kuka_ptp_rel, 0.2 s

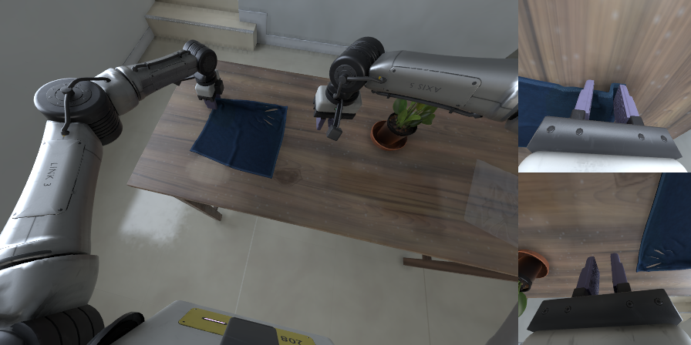R joints 111 23 -119 91 -70 70 -128, 560 -105 141, 0 0 -100, -13 99 0, 22. L joints 86 30 -104 57 96 -75 -64, 674 281 15, 0 0 -100, 100 -1 0, 34. Torso joints 304. Base. Camera 215 11 567, 35 7 -93, 20 -98 0

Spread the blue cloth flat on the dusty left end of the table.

R: PTP_REL {A1 0.06, A2 0.05, A3 0.00, A4 0.07, A5 0.02, A6 0.03, A7 0.01}
L: PTP_REL {A1 -0.25, A2 -0.13, A3 0.02, A4 -0.25, A5 -0.06, A6 0.10, A7 -0.17}
L: GRIP(44.3)
